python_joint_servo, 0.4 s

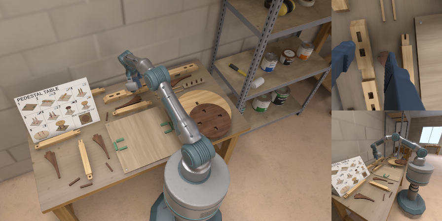R joints -7 59 58 -15 70 -51, 728 26 880, -8 -25 -96, -90 43 -4, 58. Torso joints 154. Base. Camera -486 450 2247, 55 -28 -79, -43 -90 2
arm.servo_j([-0.122, 1.023, 1.020, -0.259, 1.220, -0.897])
arm.gripper.move(0.058)
torso.move(0.154)
base.move(0.000, 0.000, 0.000)

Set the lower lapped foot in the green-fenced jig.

arm.servo_j([-0.217, 1.246, 0.742, -0.350, 1.262, -1.185])
